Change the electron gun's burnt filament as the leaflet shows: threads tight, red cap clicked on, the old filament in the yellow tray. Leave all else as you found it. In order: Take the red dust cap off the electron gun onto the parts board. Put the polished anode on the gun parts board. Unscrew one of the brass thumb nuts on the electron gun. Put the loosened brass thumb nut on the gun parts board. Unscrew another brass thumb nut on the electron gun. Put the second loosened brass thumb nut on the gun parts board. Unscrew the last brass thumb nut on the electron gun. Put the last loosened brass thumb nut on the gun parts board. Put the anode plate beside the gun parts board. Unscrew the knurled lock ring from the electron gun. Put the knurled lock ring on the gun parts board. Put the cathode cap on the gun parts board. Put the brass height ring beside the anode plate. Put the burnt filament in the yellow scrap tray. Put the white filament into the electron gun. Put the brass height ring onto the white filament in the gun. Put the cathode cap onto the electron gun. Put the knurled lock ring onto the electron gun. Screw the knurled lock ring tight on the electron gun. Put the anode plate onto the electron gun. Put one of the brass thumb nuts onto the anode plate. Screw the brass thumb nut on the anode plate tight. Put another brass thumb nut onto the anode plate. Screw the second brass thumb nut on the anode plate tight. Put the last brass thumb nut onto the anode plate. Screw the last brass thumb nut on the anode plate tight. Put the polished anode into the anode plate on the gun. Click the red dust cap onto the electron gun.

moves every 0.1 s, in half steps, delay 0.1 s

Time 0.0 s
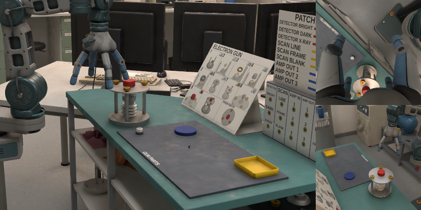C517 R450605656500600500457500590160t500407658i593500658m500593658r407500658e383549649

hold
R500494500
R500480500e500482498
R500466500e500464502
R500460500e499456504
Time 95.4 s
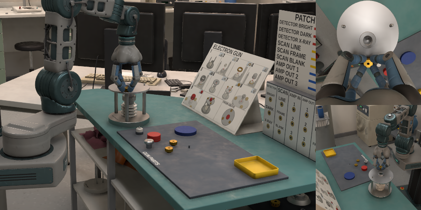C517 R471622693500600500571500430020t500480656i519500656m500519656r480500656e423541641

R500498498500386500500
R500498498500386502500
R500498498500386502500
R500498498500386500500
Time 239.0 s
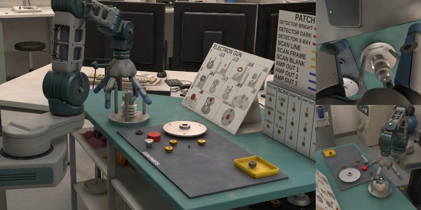C517 R466635696500600500557500582149t500420657i624500638m500589655r376500638e430541640

R507500469m500485504
R499500469m500483504
R493500470m500484504
R486500473m500485503
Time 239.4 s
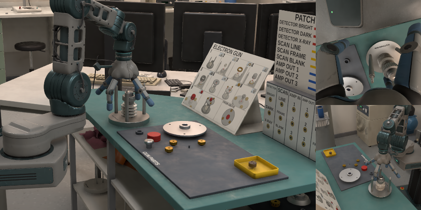C517 R468635690500600501558499582144t500420657i624500638m500584656r376500638e430541636

R482500477m500487502
R477502482e478500486
R476500488m500499500
R475500492m500507499
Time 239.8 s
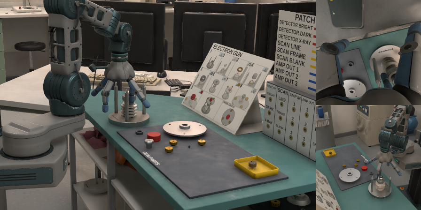C517 R464636685500600500557500582130t500420657i624500638m500570659r376500638e427540632

R474500496m500509499
R478500500m500508499
hold
Rm500506499
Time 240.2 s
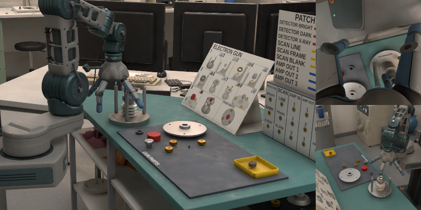C517 R459635685500600500557500582136t500420657i624500638m500576658r376500638e423541630

hold
Rm500507498
R500498500t500507501m500499499
R499494492t500513500m500491499
R497488483m500490499
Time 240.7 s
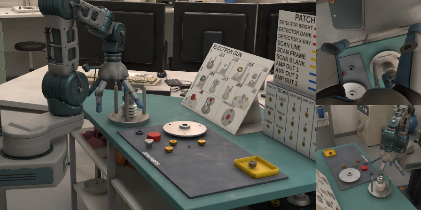C517 R459635685500600500557500582133t500424658i624500638m500576658r376500638e423541630

R497476483t500511500m500489500
R499464494t500512500m500488500
R505458507t500512500m500488500
R509460518t500512500m500488500
